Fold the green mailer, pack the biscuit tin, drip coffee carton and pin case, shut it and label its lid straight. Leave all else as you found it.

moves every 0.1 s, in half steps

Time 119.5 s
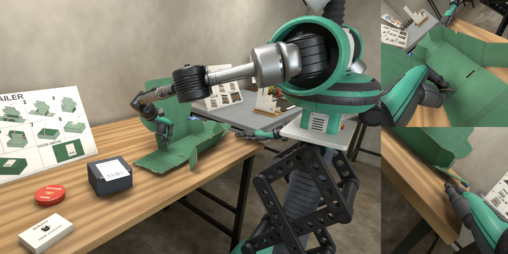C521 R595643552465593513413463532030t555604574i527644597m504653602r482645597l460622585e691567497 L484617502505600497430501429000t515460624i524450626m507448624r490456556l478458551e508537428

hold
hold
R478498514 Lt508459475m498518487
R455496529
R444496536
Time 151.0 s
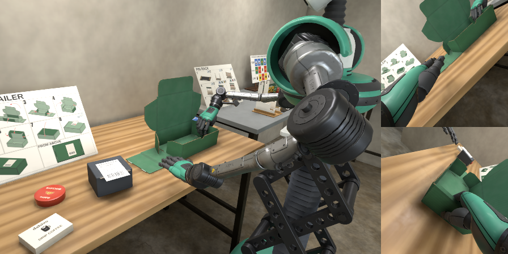C521 R536627553496600495442494419002t518558621i521576625m504575625r487574621l472574609e626569552 L505624434482593533545538419029t555396574i526357597m504347602r482355598l461377585e562534349

R506518503500500500500 L504524498500502500500
R508514501496500502500 L507548495500504500500
R508512501496498504500 L507560493500504500500
R508508499496498504500 L509558493500504500500
R510504499496496504500 L508536497
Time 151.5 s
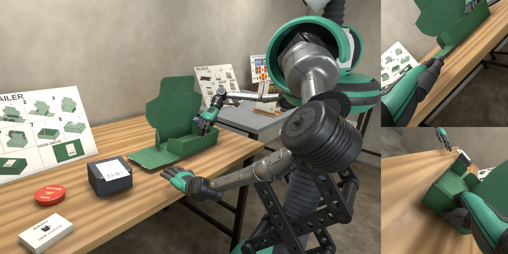C521 R537627553492599492443489418002t517558621i521576625m504575625r487574621l472573609e627570552 L506635433482593533543538418029t555396574i526357597m504347602r482355598l461377585e562540352

R510500497494496503500 L504514498
R508496499493496505500
R506494499493498507500l500501500
R504492498493498507500
R504492498493496505500
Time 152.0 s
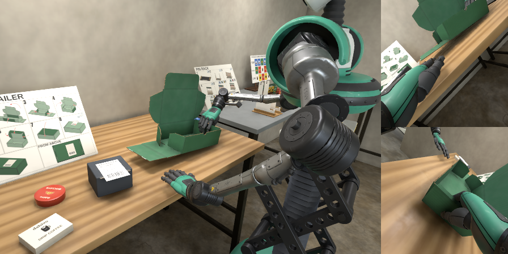C521 R538626552488598487446482418002t518558621i521576625m504574625r487572621l472574609e629570551 L507637433483593534542538418029t555396574i526357597m504347602r482355598l461377585e562541352

hold
hold
R500498498500500502500
hold
hold
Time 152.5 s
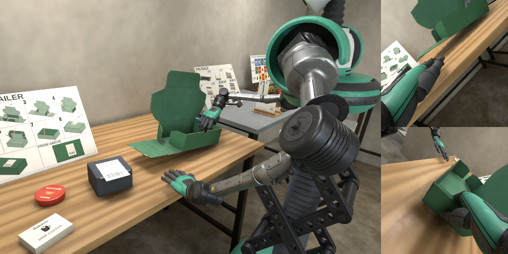C521 R538625552487598485448480417002t518558621i521576625m504574625r487572621l472574609e629570551 L507637432483593534542538418029t555396574i526357597m504347602r482355598l461377585e562541352

hold
hold
R502500500
R504500500 L502498498
hold
hold
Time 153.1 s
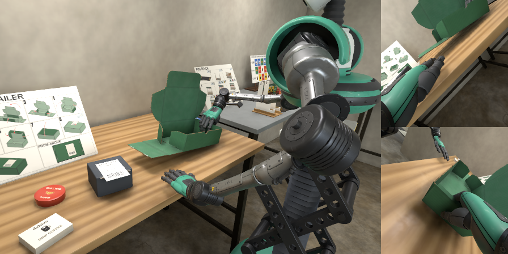C521 R539626552487598485448480417002t518558621i521576625m504574625r487572621l472574609e630570551 L507636432482593534542538418029t555396574i526357597m504347602r482355598l461377585e562541352

hold
L475524523500498500500
L453544545500496500500
L444534554
L455514547
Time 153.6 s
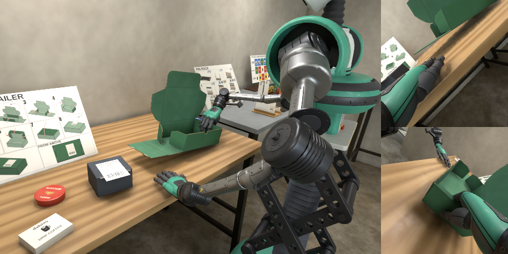C521 R539626552487598485448480417002t518558621i521576625m504574625r487572621l472574609e630571551 L499643441482593533544538418030t555396574i526357597m504347602r482355598l461377585e556549357

L461500544
L463498542
L463498542
L463498540
L475498525
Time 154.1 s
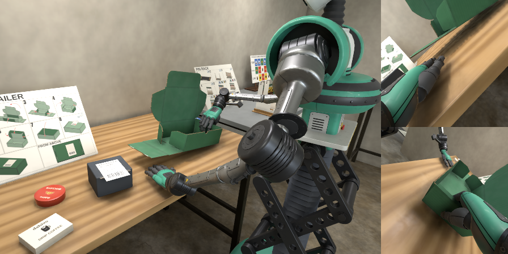C521 R539626552487598485448481417002t518558621i521576625m504574625r487572621l472574609e630570551 L489643451482593533544538418030t555396574i526357597m504347602r482355598l461377585e547553364

L491498509
hold
L502498498500500500500
hold
L500500500
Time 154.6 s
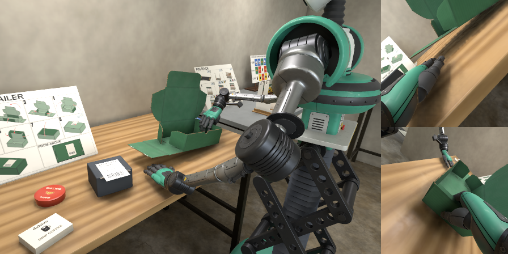C521 R539626552487598485448480417002t518558621i521576625m504574625r487572621l472574609e630570551 L489643452482593533544538418030t555396574i526357597m504347602r482355598l461377585e546553365

R498500498502500498500
R498502498504500496500
R498502498507500495500t502531477i499478494l500499500
R498502498507500495500
R498502496507500495500
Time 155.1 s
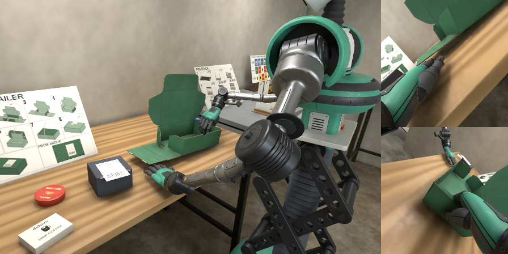C521 R539626552492599490447487416002t518558621i520576625m503574625r487572621l472573609e629570552 L489643452482593533544538418030t555396574i526357597m504347602r482355598l461377585e546554365

R498504496507500495500
R498504498509500495500
R498502498507500495500t502531478l500501500
R498502498504500496500
hold
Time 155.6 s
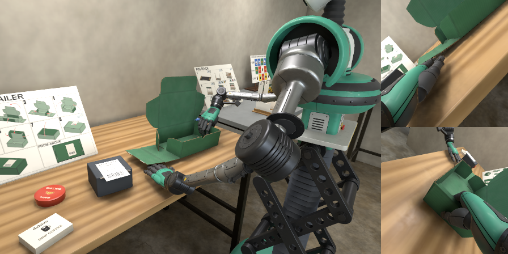C521 R538627551496600495447493416002t518558621i520577625m503574625r487571621l472574609e628569552 L489643452482593533544537418029t555396574i526357597m504347603r482355598l461377585e546554365

Lm500499499
R500502500
Rt501524485i501482497m501493498r500497500
Rt500509496i500494500m500497500r500499500
Rt500499500i500501500m500501500r500501500
Rt500499500r500502500l500502500
Rt500499500i500502500m500502500r500502500l500503500
Rt500498499i500502500m500502500r500503500l500504500
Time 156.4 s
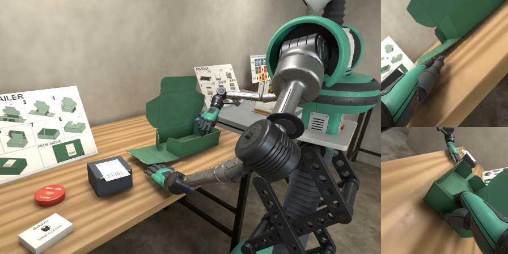C521 R538627551496600495447493416007t518556622i520580625m503576625r487573621l472576609e628569552 L489643452482593533544537418030t555396574i526357597m504347602r482355598l461377585e546553365

Rt499491499i500506500m500506500r500506500l500506500
Rt499479500i500512500m500513500r500511500l500509500
Rt498461500i501519499m501520499r500515500l501510500
Rt498457502i501523498m501523499r500517500l500515497
Rt498465502i502522495m501518500r500515500l500515495
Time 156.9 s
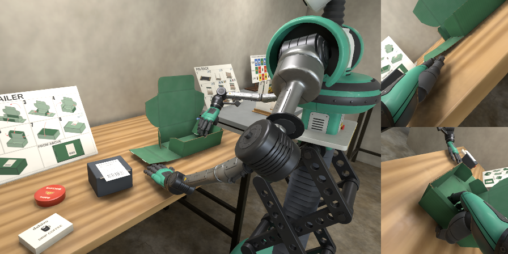C521 R538627551496600495447494416072t516515623i521605624m504600624r487592622l473592608e628570552 L489643452482593533544537418030t555396574i526357597m504347602r482355598l461377585e546553365

Rt499475502i501512496r500517500l499515494
Rt499483502i500499501r501514500l499510495
Rt500484499i500496501
Ri500496502r500502500l500502499
Ri500497501
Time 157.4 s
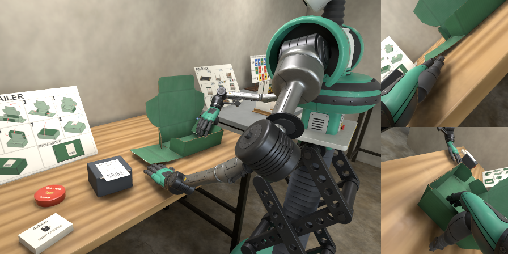C521 R538627551496600495447494416096t515490623i521607623m504607625r488609622l472605602e628570552 L489643452482593533544537418030t555396574i526357597m504347602r482355598l461377585e546553365

hold
Ri500497501
hold
hold
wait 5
Ri499498500
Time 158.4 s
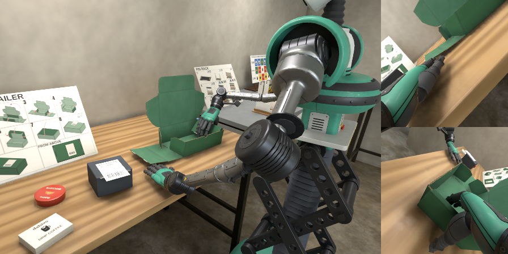C521 R538627551496600495447494416096t515488623i521605624m504607625r487607622l472605602e628569552 L489643452482593533544537418030t555396574i526357597m504347602r482355598l461377585e546553365

hold
Ri499497500
Ri500497501
Ri500496501
Ri500495502
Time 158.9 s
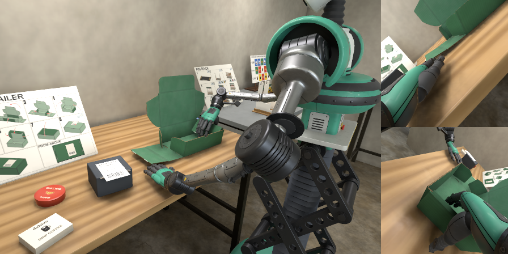C521 R538627551496600495447494416096t515488623i520602625m504607625r487607622l472605602e628569552 L489643452482593533544537418030t555396574i526357597m504347602r482355598l461377585e546553365

Ri500493502
hold
hold
Ri501498500
Ri501499500
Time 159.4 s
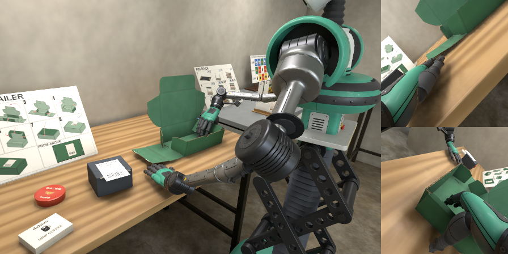C521 R538627551496600495447494416096t515488623i521595627m504607625r487607622l472605602e628569552 L489643452482593533544537418030t555396574i526357597m504347602r482355598l461377585e546553365

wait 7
Ri499500500
hold
hold
hold
hold
hold
hold
Ri501499500
hold
hold
hold
hold
hold
hold
Ri500499500
Ri500499501 Lm500500499
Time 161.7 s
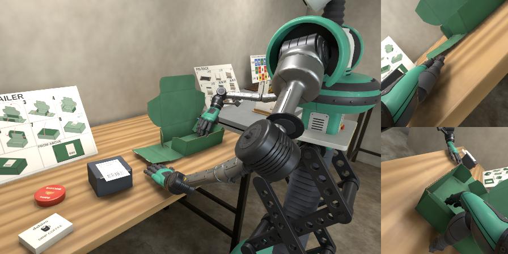C521 R538627551496600495447494416096t515488623i521595626m504607625r487607622l472605602e628569552 L489643452482593533544537418030t555396574i526357597m504347602r482355598l461377585e546553365

Ri500498501
hold
Lm500501500
R500492500i499500500 Lm500501501
R502458500e508498505
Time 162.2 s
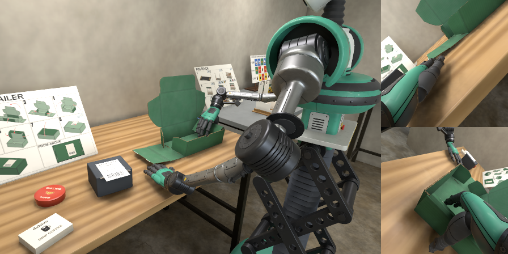C521 R538626551496600495447494416096t515488623i520594627m504607625r487607622l472605602e628569552 L489643452482593533544537418029t555396574i526357597m504349603r482355598l461377585e546554365

R502418498i500503499e511492513 Lm500499499
R500396496i500507498e508486519 Lm500499500
R495398491498502500500i501509498e498484518
R471428467494506503500i501508498 Lm500499500
R448464442491510505500i501505499
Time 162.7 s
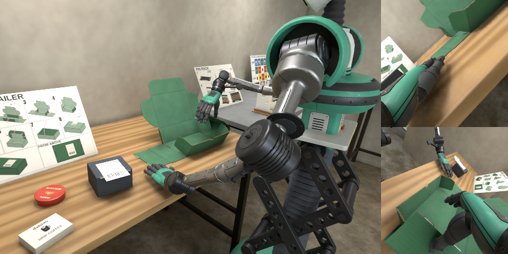C521 R534604547494600493444491418096t515487623i521604625m504607625r487607622l472605602e628567555 L489643452482593533544538418030t555396574i526357597m504347602r482355598l461377585e546553365

R432488426489510507500
R428496422489512507500
R428500422489512509500t499502501
R430500422489512509500
R430502422487512509500t500503501
